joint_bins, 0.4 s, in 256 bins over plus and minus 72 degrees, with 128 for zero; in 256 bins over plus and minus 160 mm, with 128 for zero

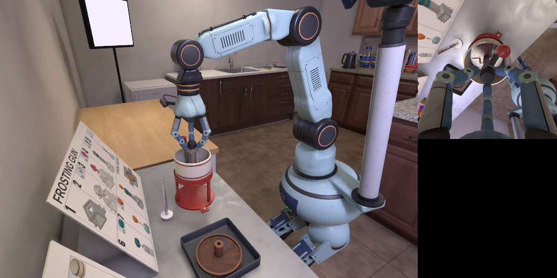R joints -10 5 91 -2 74 167, 437 72 211, 0 0 -100, -91 -40 0, 36, tips 0 -26 146, 22 12 146, -22 13 146. Torso joints 190. Base. Camera 492 681 498, -16 -89 -42, -98 18 -2

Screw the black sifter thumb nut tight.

128 128 127 128 129 86 66 128 128 128 127 128 129 128 128 128 128 128 128 128
